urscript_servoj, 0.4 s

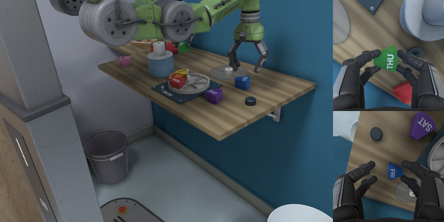R joints 10 -13 80 37 132 132 14, 512 -272 100, 0 0 -100, -31 95 0, 53, tips 18 -34 147, 18 35 147, -18 35 146, -18 -34 147. L joints -9 28 17 68 125 144 72, 603 101 104, 3 -5 -100, -49 87 -6, 31, tips 19 24 146, 18 -24 146, -18 -24 146, -18 24 146. Torso joints 741. Base. Camera -315 -739 463, 59 64 -49, 70 -71 -9
servoj([0.1718, -0.2234, 1.3971, 0.6495, 2.3006, 2.3020, 0.2389]) # right
rq_move(148) # right
set_thumb([0.018, -0.034, 0.147]) # right
set_index([0.018, 0.035, 0.147]) # right
set_middle([-0.018, 0.035, 0.146]) # right
set_ring([-0.018, -0.034, 0.147]) # right
servoj([-0.1600, 0.4901, 0.3026, 1.1918, 2.1903, 2.5215, 1.2585]) # left
rq_move(191) # left
set_thumb([0.019, 0.024, 0.146]) # left
set_index([0.018, -0.024, 0.146]) # left
set_middle([-0.018, -0.024, 0.146]) # left
set_ring([-0.018, 0.024, 0.146]) # left
set_torso([0.741])
set_base([0.000, 0.000, 0.0000])

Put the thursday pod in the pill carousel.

servoj([0.1722, -0.2231, 1.3962, 0.6499, 2.3016, 2.3010, 0.2393]) # right
rq_move(147) # right
set_thumb([0.018, -0.034, 0.146]) # right
set_middle([-0.018, 0.035, 0.147]) # right
set_ring([-0.018, -0.035, 0.147]) # right
servoj([-0.2334, 0.3833, 0.4883, 1.1088, 2.1899, 2.6379, 0.4674]) # left
rq_move(221) # left
set_thumb([0.019, 0.016, 0.143]) # left
set_index([0.018, -0.011, 0.143]) # left
set_middle([-0.018, -0.011, 0.142]) # left
set_ring([-0.018, 0.011, 0.142]) # left
set_base([0.000, 0.000, 0.0004])
